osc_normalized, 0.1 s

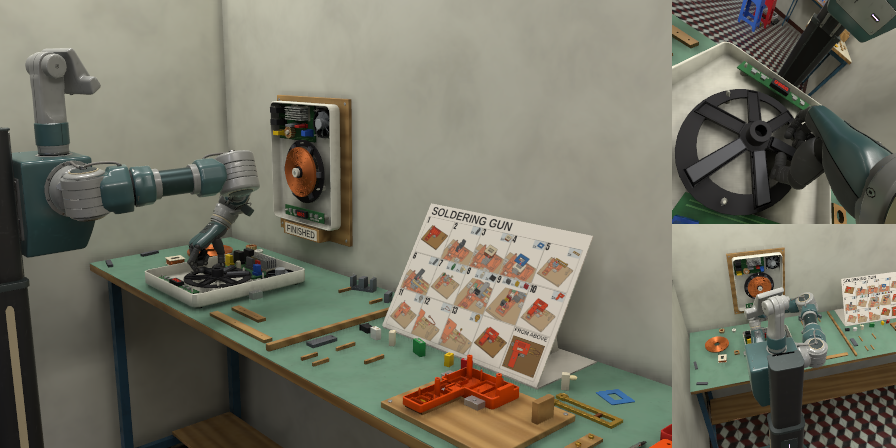R 432 -4 28, -3 -9 -100, -100 3 3, 13, tips 18 27 107, 17 67 108, 6 44 74, -10 40 66, -22 39 59. Base. Camera -513 -1762 605, 60 77 -22, 78 -62 -1

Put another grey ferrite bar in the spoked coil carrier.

[0.001, 0.001, 0.033, 0.000, 0.000, 0.000, 0.72, 0.000, 0.000, 0.000, 0.000, 0.000, 0.000, 0.000, 0.000, 0.000, 0.000, 0.000, 0.000, 0.000, 0.000, 0.000, 0.000, 0.000, 0.000]
